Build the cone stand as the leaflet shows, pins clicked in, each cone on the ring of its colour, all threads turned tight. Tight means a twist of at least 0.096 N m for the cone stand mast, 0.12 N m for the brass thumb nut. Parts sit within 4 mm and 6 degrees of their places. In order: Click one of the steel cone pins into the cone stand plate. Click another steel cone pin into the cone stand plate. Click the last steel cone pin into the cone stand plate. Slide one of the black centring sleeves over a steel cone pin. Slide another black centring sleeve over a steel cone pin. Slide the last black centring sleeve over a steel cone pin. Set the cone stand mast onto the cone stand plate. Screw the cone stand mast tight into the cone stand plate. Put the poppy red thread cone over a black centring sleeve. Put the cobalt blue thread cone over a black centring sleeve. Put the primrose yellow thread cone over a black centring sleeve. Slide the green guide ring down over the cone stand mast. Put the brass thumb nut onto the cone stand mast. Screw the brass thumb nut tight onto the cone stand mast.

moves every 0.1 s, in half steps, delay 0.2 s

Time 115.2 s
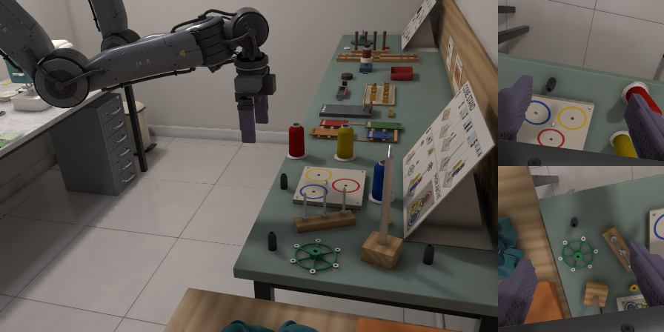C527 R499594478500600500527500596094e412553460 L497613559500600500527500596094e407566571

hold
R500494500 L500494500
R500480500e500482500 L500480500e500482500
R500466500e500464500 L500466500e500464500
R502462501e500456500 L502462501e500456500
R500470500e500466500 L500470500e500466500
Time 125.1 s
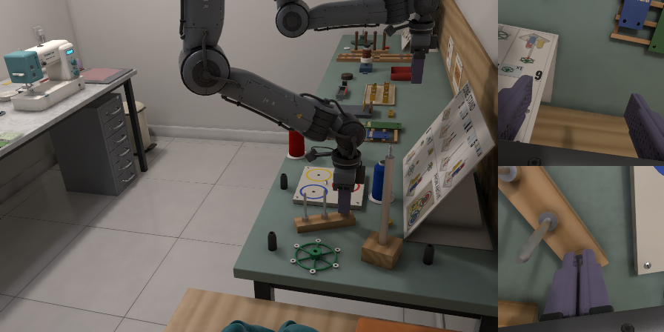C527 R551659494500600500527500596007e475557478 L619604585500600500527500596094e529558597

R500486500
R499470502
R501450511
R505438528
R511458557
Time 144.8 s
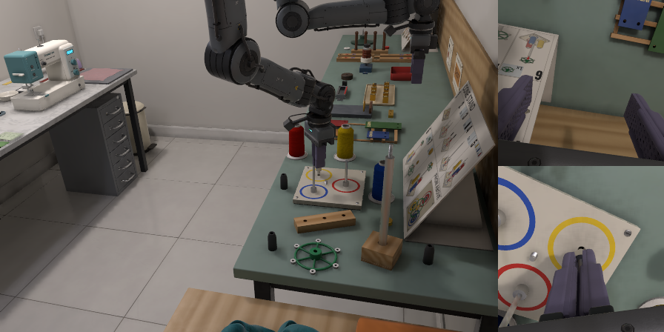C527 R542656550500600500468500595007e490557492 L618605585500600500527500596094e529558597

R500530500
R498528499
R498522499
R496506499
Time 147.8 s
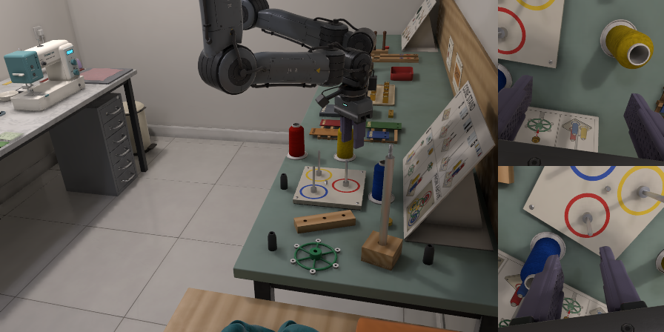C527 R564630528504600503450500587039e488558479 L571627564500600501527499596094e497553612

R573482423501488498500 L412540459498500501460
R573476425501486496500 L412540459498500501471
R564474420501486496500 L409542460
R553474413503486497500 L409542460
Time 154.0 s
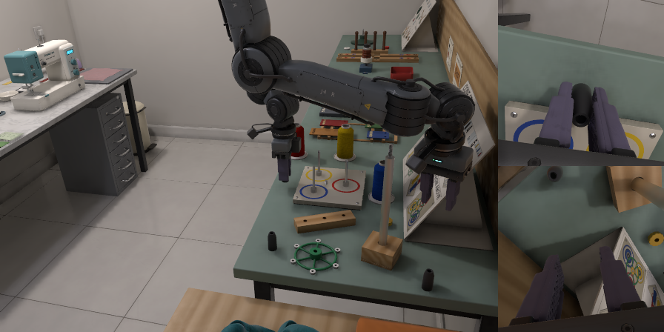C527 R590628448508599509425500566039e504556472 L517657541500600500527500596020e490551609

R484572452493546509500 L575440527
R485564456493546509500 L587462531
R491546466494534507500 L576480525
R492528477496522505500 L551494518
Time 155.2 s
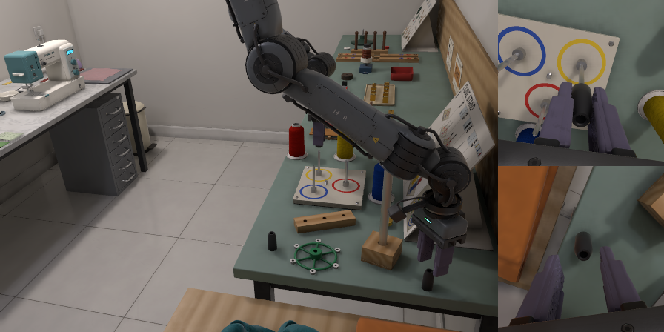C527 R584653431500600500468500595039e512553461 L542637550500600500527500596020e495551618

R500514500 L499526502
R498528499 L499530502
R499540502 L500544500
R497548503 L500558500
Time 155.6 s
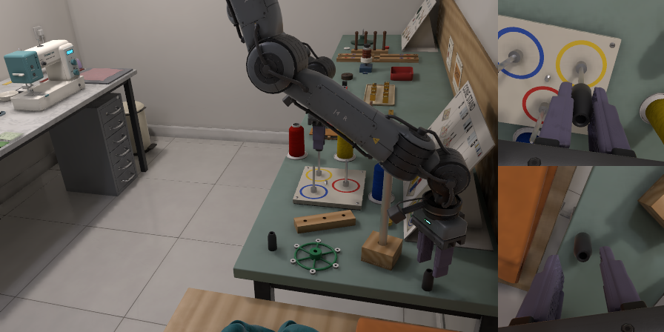C527 R584654432500600500468500595039e512553460 L542641550500600500527500596020e494551616

R499540502 L502560501
R499524502500500500475 L502552501
R500510500 L500536500
R500504500 L500522500
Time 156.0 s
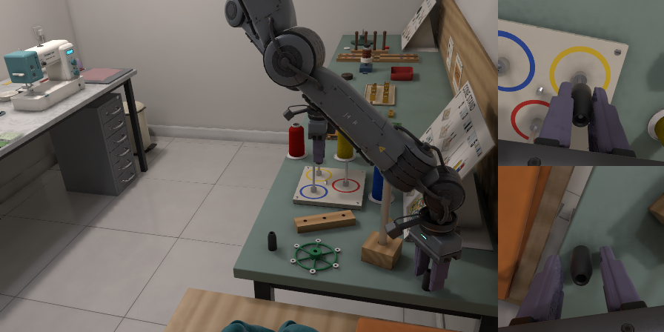C527 R584663432500600500468500595039e521549458 L543652550500600500527500596020e493552609

L500510500
L500504500
R500500500
hold
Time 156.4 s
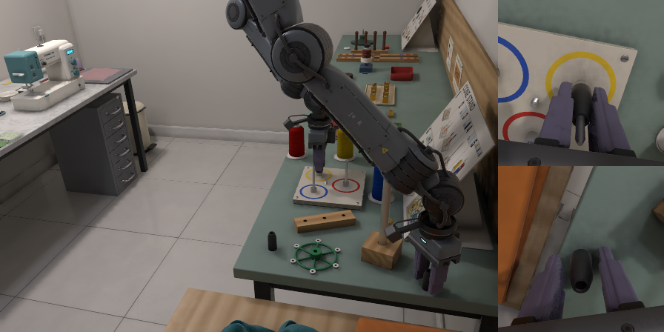C527 R584665432500600500468500595029e523548457 L543658550500600500527500596020e494553606

hold
hold
hold
L499504502500500500518
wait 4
L500502500
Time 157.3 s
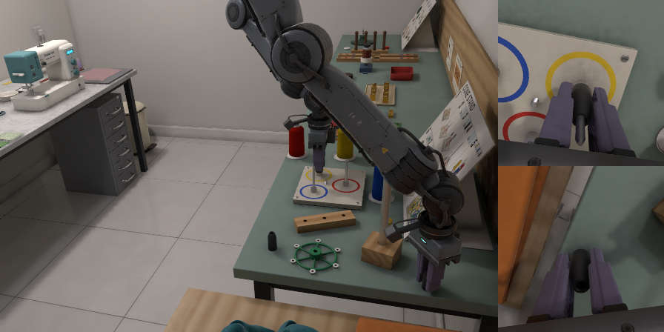C527 R584665432500600500468500595020e523548457 L543658550500600500527500596020e494553606

hold
hold
R500492500 L500494500502508501500
R499476502 L500486500502520501500
R499452504 L499474502502540501500
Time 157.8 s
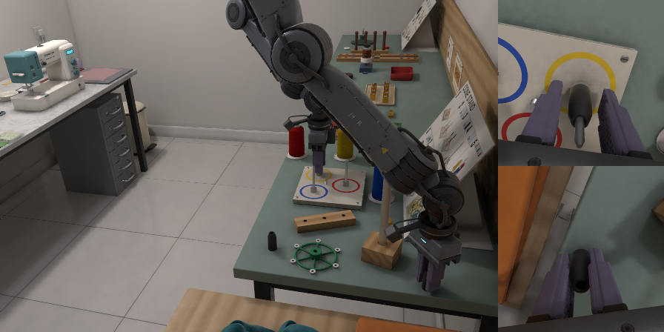C527 R584665432500600500468500595020e523548458 L543658550500600500527500596038e494553606

R497424503 L497460503501562502500
R497406503 L497448510501578502500
R496396505 L495440517501592502500
R497392510 L494440523503600503528
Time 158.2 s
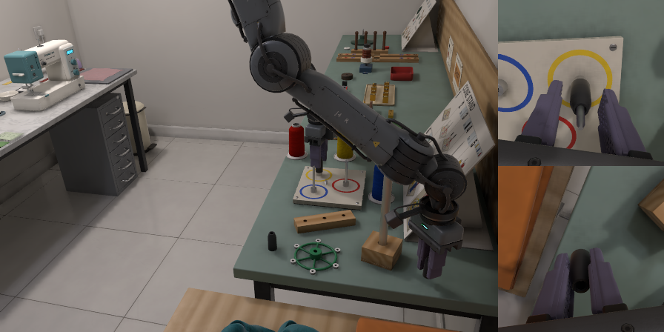C527 R584654432500600500468500595020e511553461 L542652550499600501554499584038e498553614

R498392516 L492448527505604504500
R497400532 L491454531506604502500
R500422560 L489460539504602499500
R503450586 L487464546504602499500
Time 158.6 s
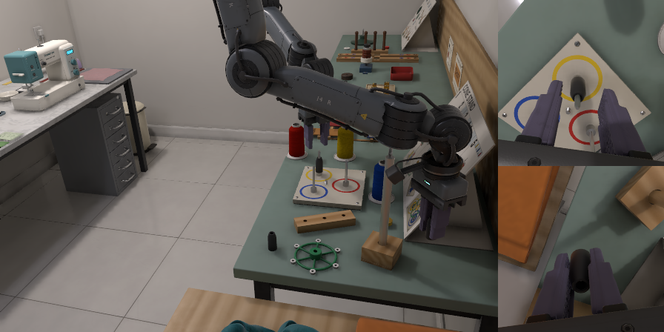C527 R583631435501600500468501595020e501556468 L541640555500600505597499525038e508550629

R502484602 L485472552504604499500
R499510608 L485480552504602499500
R495520607 L485490552504600499500
R490522603 L484498551502598499500e603448539
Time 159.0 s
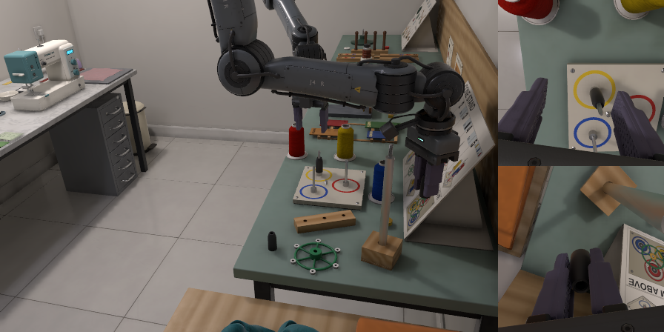C527 R583619452500600499468500595020e496558475 L538632565506600506585499448066e522544644

R480522600 L483506553501596498500e582446533
R474524601 L478512556501598498500e568450525
R470524600 L478516556501602496500e560456517
R469524602 L482518555499600496500
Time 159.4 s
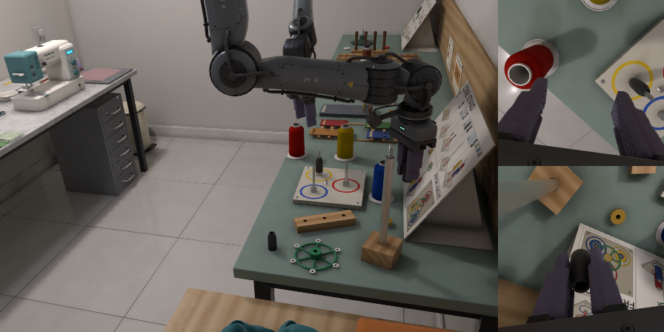C527 R581624475500600499468500595020e491558477 L535631576511599502526499403066e543532653

R467524603 L482520549501588498500
R465526602 L483518539501572498500
R464524600 L489512524501548498500
R462522599 L494506513500526500500
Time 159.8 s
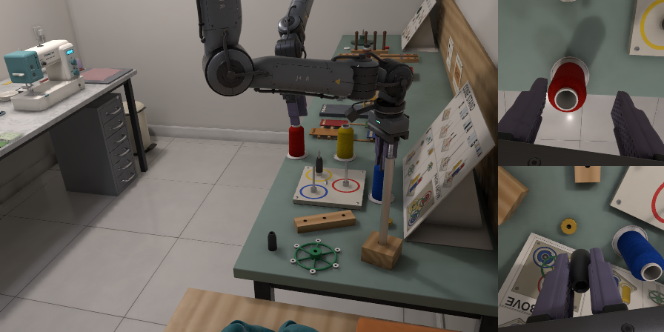C527 R574629497500600500468500595020e487558476 L531634588512599494455500411066e554524656

R460522597 L496504505500512500500
R460520591 L499502504500506500500
R465516573
R475510551 L500500500
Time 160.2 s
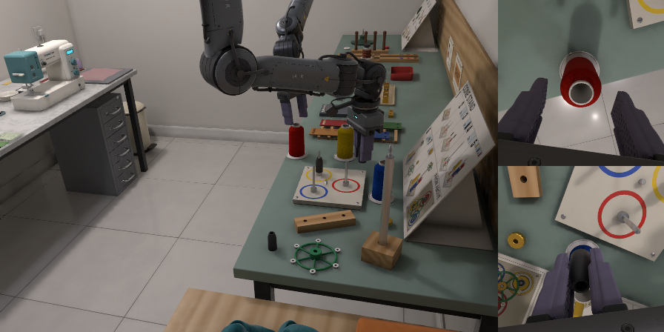C527 R565634519500600500468500595020e488558478 L530636592511599491434500425066e555523657

R486506529
R494504515
R498502506
hold
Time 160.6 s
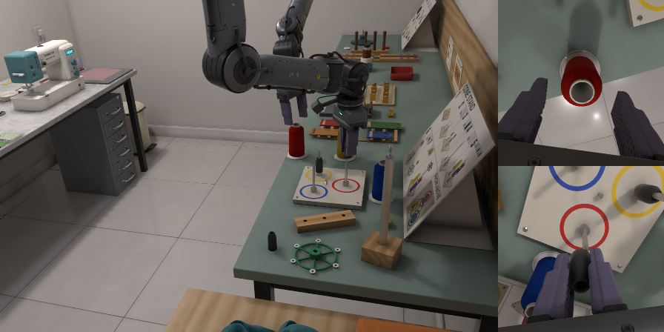C527 R560637532500600500468500595020e489558480 L529636592511599490433500426066e555522657

hold
R500508500
R500518500
R500524500
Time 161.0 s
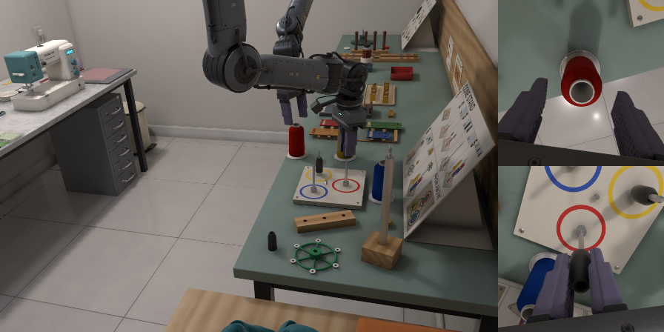C527 R559637532500600500468500595020e489558480 L529636592511599491433500426066e555522657

R500530500
R500544500
R500558500e514498525
R500560500e516498525
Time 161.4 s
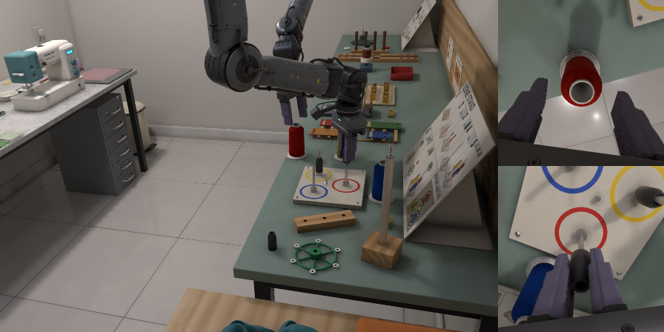C527 R559643532500600500468500595020e490558482 L529636592511599491433500426066e555522657

R499552502
R501536498
R500520500
R500510500
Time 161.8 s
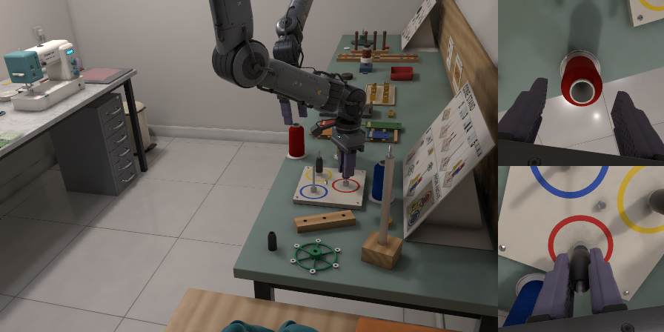C527 R559655533500600500468500595020e494557487 L529636592511599491433500426066e555523657

hold
hold
R500502500500500500518
hold
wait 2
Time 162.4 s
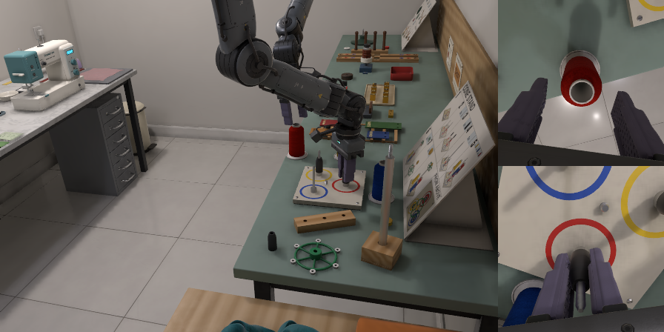C527 R559658532500600500468500595020e495557488 L529636592511599491433500426066e555522657

R500502500
hold
R500496500
R500484500
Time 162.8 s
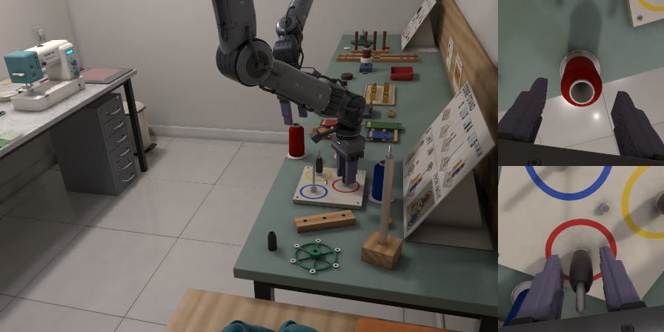C527 R559658532500600500468500595038e496557488 L529636592511599491433500426066e555522657

R500468500
R498440499
R495416495
R485408481
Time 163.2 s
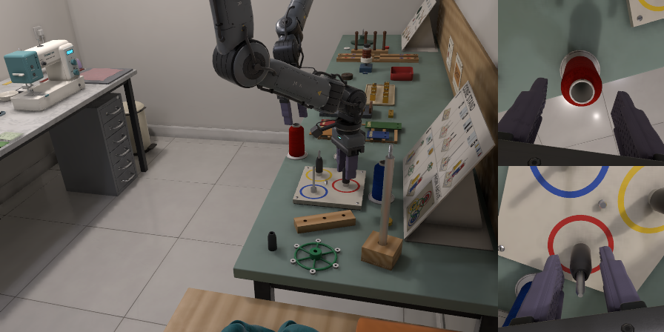C527 R559653532500600500468500595038e494557486 L529636592511599491433500426066e555522657

R472416465
R451446445
R438478431
R434506423
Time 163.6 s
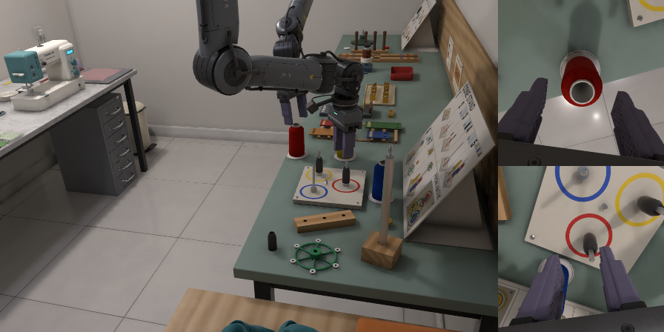C527 R555634527500600500468500595038e485558478 L530636592511599490433500426066e555522657

R435524421
R434530423
R434530425
R434532423
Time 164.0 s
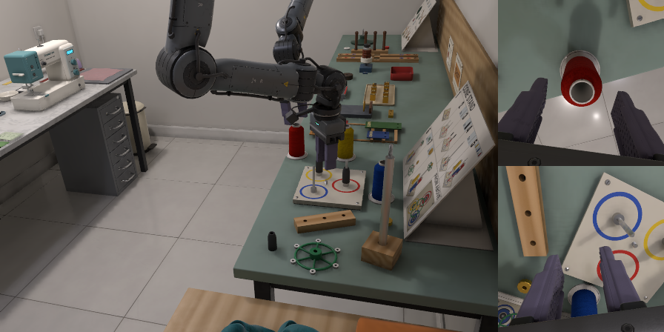C527 R540636510500600500468500595038e468555467 L529636592511599490433500426066e555522657

R434532423
R436530424
R436530424
R436532424
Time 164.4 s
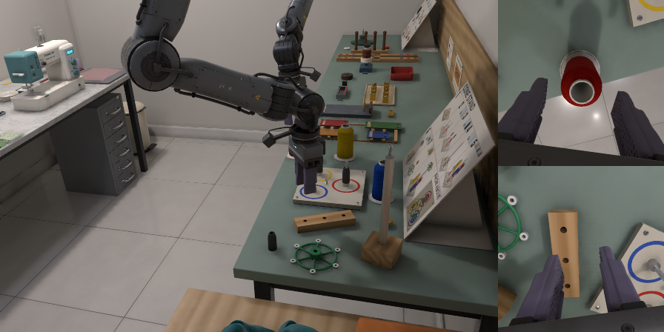C527 R526643494500600500468500595038e453548462 L529636592511599490433500426066e555522657

R436530426
R442526434
R452524443
R468516460
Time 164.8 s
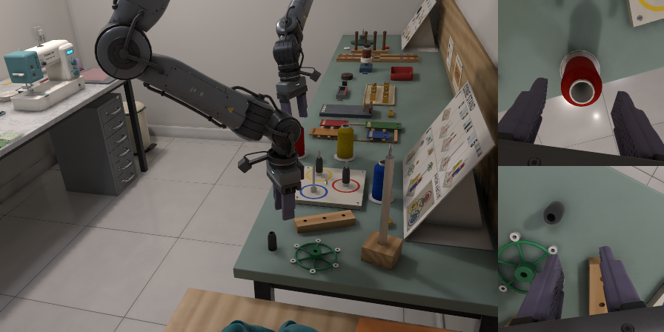C527 R512649477500600500468500595038e442542459 L529636592511599490433500426066e555522657

R482508476
R490504491
R497504497
R499502498
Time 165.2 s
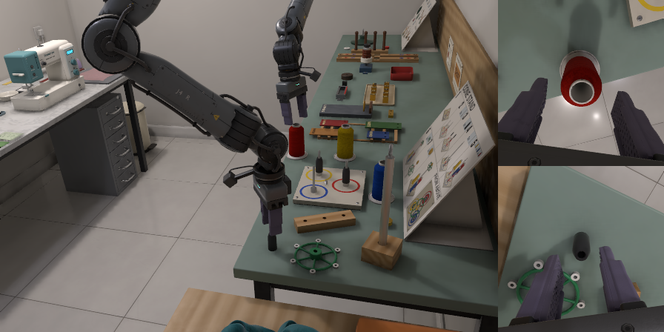C527 R505652470500600500468500595038e438538457 L529636592511599490433500426066e555522657

hold
hold
hold
R502512501
R501528502
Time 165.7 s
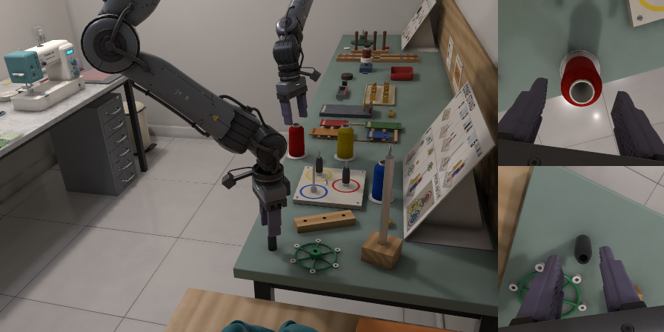C527 R505653469500600500468500595038e438538456 L529636592511599491433500426066e555522657

R503542505
R501550504
R502538501
R500522500
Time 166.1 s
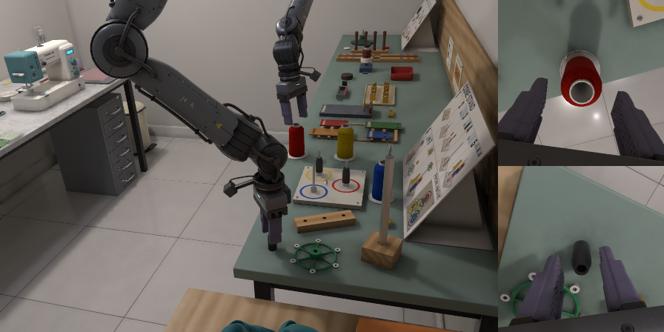C527 R505660470500600500468500595038e441541457 L529636592511599491433500426066e555522657

R498512501
R500506500
hold
hold
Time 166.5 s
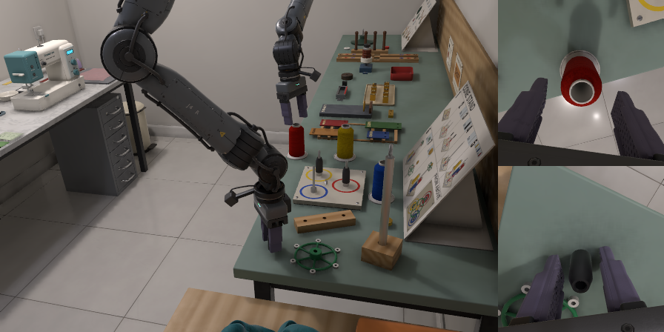C527 R505665470500600500468500595038e445543458 L529636592511599491433500426066e555522657

R500500500500500500476
hold
hold
hold
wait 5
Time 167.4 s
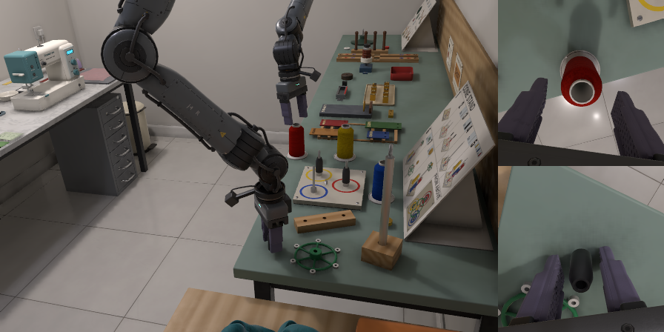C527 R505665470500600500468500595035e445543459 L529636592511599491433500426066e555522657

hold
R500498500500500500493
R501488504500500500504
R506476510
R517466530
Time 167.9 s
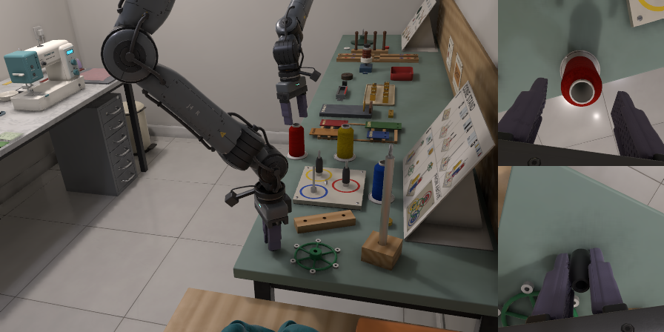C527 R505665470500600500468500595020e445543459 L529636592511599491433500426066e555522657

R529458554
R536452570
R540450573
R542450574
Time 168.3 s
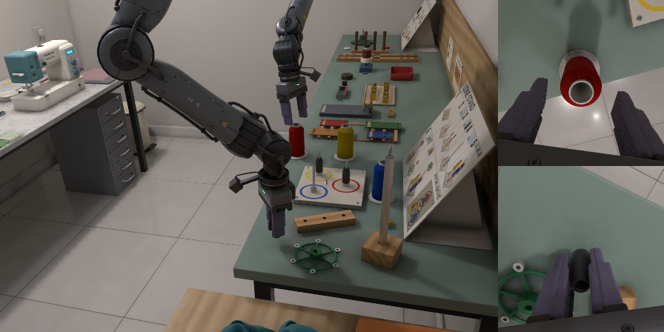C527 R509657477500600500468500595021e443543460 L529636592511599490433500426066e555522657

R542454578
R544456581
R544460581
R544466581
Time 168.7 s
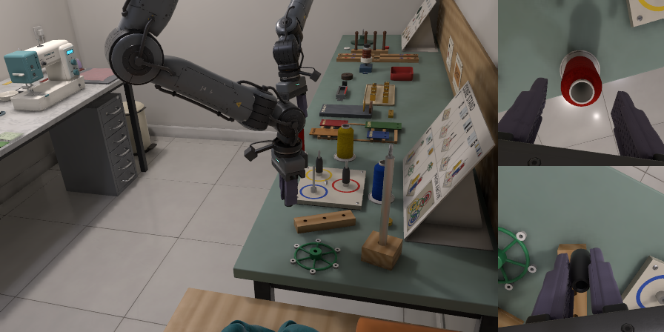C527 R518647493500600500468500595021e447545462 L529636592511599491433500426066e555522657

R545474583
R545482583
R543486576
R533492559
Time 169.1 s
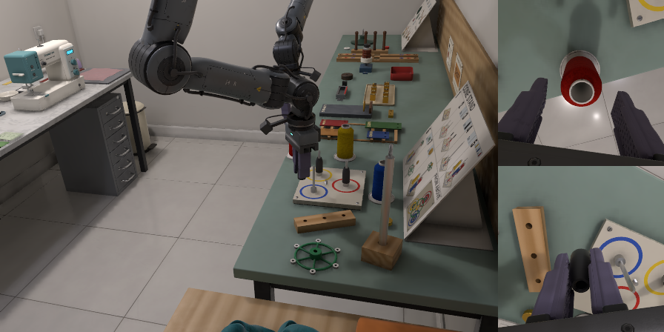C527 R528639511500600500468500595021e459551463 L529636592511599491433500426066e555523657

R522498539
R511500522
R507500512
R503500505
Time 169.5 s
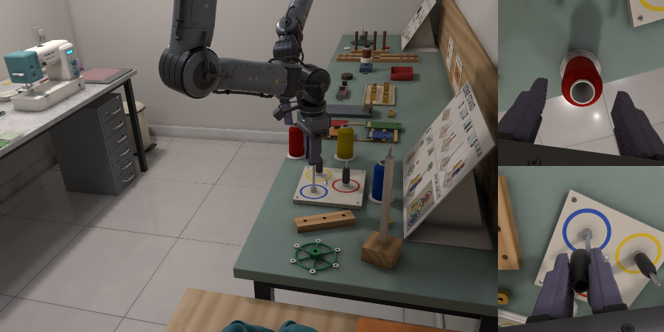C527 R535637525500600500468500595021e470555469 L530636592511599491433500426066e555522657

hold
hold
R500500500
hold
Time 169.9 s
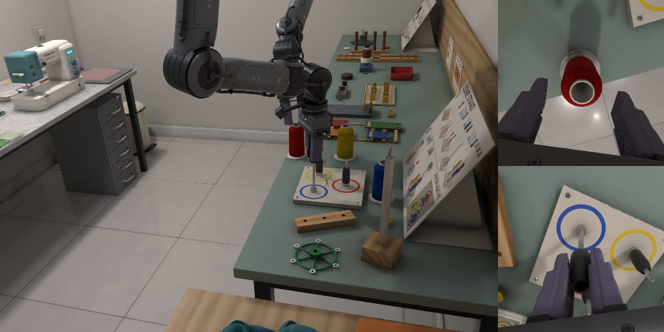C527 R536637526500600500468500595021e471556470 L529636592511599491433500426066e555522657

R502510501
R502520501
R500524500
R498530499
R498544499
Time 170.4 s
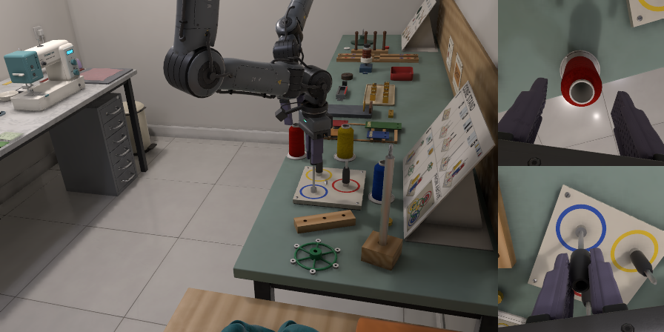C527 R536639526500600500468500595021e471556471 L530636592511599491433500426066e555522657

R500558500
R502560501
R502552501
R500536500
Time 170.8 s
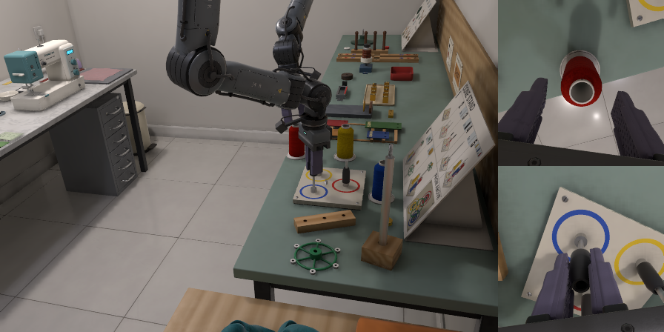C527 R536649526500600500468500595021e472556476 L529636592511599491433500426066e555522657

R500520500
R501510498
R500504500
R500502500
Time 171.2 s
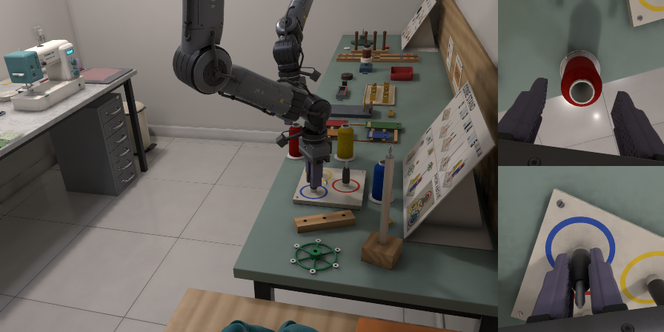C527 R536658527500600500468500595021e475557479 L529636592511599491433500426066e555522657

hold
hold
R500502500500500500518
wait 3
R500500500
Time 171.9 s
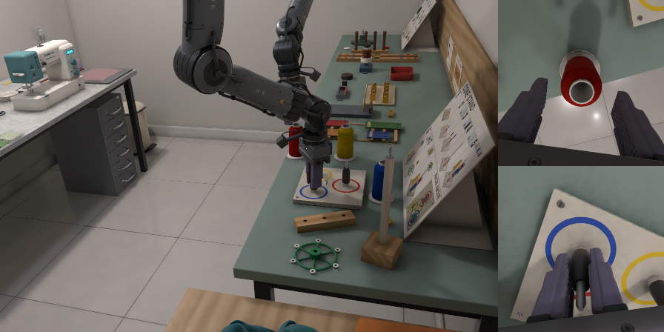C527 R536658526500600500468500595022e475557479 L529636592511599491433500426066e555522657

hold
R500492500500498500500
R500476500500496500500
R498452499500492500500
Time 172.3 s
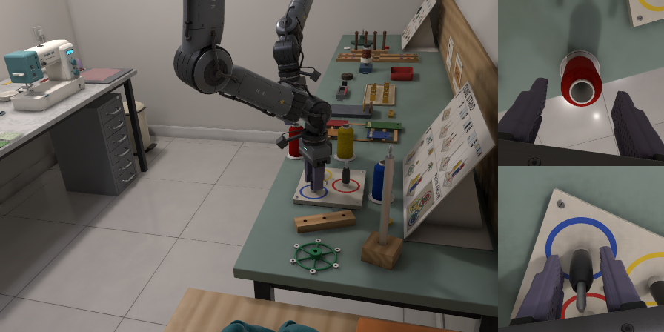C527 R536658526500600500468500595039e475557479 L529636592511599491433500426066e555522657

R500424500500484500500
R502406499500480500500
R505396495500480500500
R511396489499478502500
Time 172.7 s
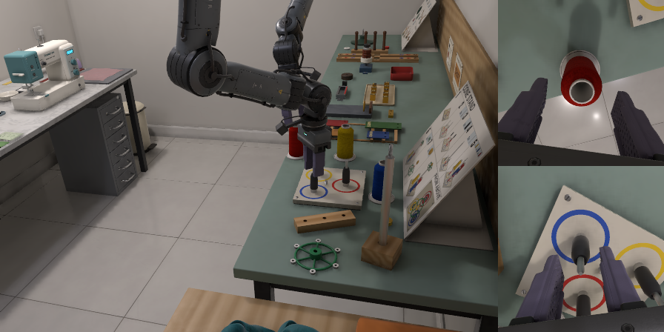C527 R536645526500600500459500591039e472556474 L529636592511599490433500426066e555522657

R520400479499478502500
R536408467500476500500
R546416455500474500500
R555428445500474500500
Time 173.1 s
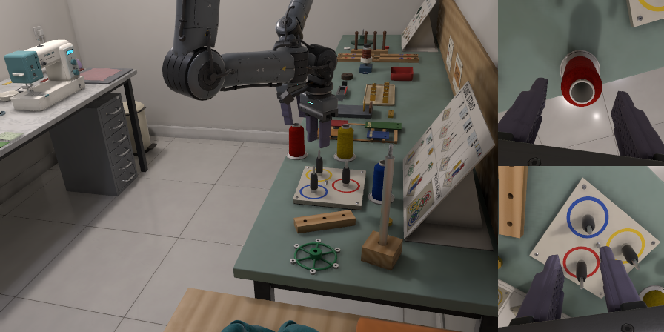C527 R540623523500600500445500583039e472555465 L530636592511599490433500426066e555522657

R565442439500476500500
R566450435498478499500
R568454434498478499500
R566456427498478499500
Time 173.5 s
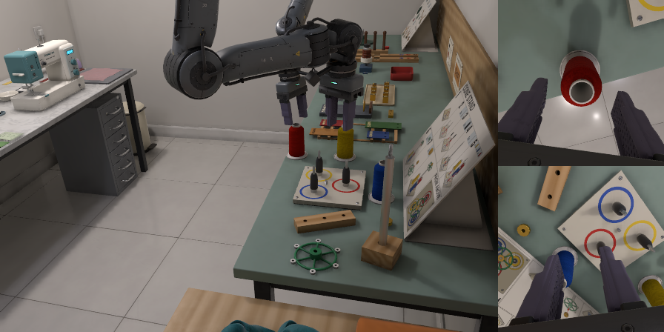C527 R552608511500600501430499571039e472556467 L529636592511599491433500426066e555522657

R559460421500476500500
R549466414500474500500
R539472407498476499500
R524478401498478499500
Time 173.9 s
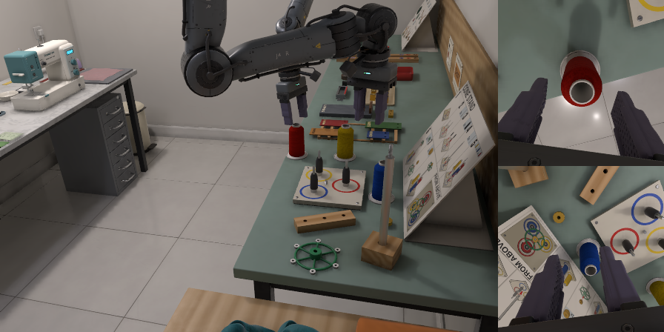C527 R566598494500600501418499558039e477557475 L529636592511599491433500426066e555522657

R508486396500478500500
R496494401500480500500
R490498410498482499500
R488500430498486499500
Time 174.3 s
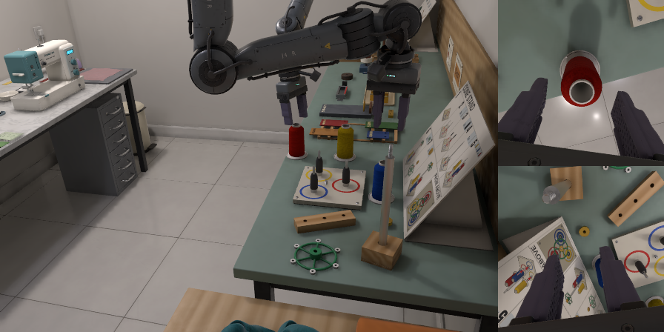C527 R570594472500600501410499543039e481558480 L529636592511599491433500426066e555522657

R493502457498492499500
R498502479498496499500
R499500489
hold
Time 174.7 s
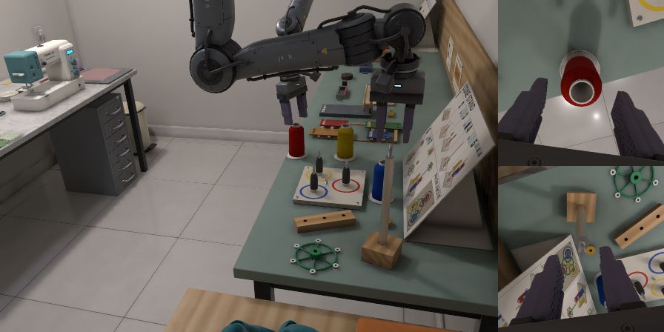C527 R568594459500600500406500535039e482558482 L529636592511599491433500426066e555522657

R501500498
R500500500500498500500
hold
hold
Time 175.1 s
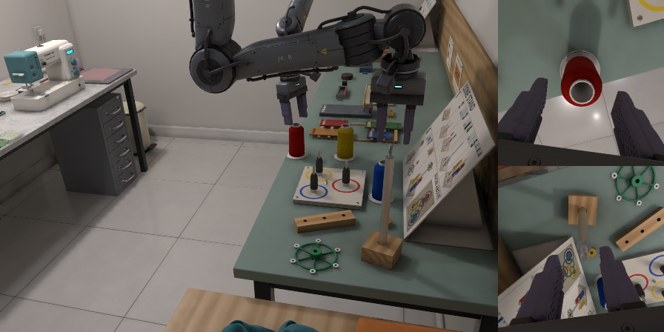C527 R567594458500600500406500534039e482558482 L529636592511599491433500426066e555522657

R497512503
R495528505
R495552503
R500570500
